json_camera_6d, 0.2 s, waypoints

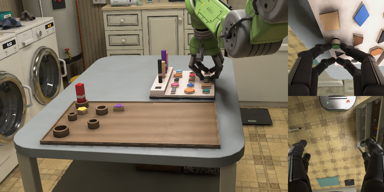R 568 -56 804, 5 93 36, -94 -8 33, 126, tips 18 -74 147, 18 74 147, -18 74 147, -18 -74 147. L 209 -74 1145, 19 74 65, -92 -9 38, 16, tips 19 15 147, 18 -17 147, -18 -8 144, -18 8 144. Base. Camera 401, -5 -93 -37
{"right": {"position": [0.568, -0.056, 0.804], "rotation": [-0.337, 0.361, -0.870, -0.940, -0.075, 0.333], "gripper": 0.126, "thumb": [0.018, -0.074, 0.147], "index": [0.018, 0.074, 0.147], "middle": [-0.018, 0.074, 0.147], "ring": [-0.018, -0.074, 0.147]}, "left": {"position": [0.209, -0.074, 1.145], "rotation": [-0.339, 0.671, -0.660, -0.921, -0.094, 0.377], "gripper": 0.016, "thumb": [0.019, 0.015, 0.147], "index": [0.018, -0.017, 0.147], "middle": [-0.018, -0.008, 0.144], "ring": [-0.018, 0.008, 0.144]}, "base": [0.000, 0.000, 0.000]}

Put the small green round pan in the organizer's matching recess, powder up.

{"right": {"position": [0.568, -0.057, 0.804], "rotation": [-0.337, 0.362, -0.869, -0.940, -0.075, 0.333], "gripper": 0.126, "thumb": [0.018, -0.074, 0.147], "index": [0.018, 0.074, 0.147], "middle": [-0.018, 0.074, 0.147], "ring": [-0.018, -0.074, 0.147]}, "left": {"position": [0.208, -0.073, 1.142], "rotation": [-0.317, 0.744, -0.589, -0.921, -0.095, 0.377], "gripper": 0.002, "thumb": [0.019, 0.010, 0.145], "index": [0.018, -0.009, 0.144], "middle": [-0.018, -0.008, 0.143], "ring": [-0.018, 0.007, 0.143]}, "base": [0.000, 0.000, 0.000]}
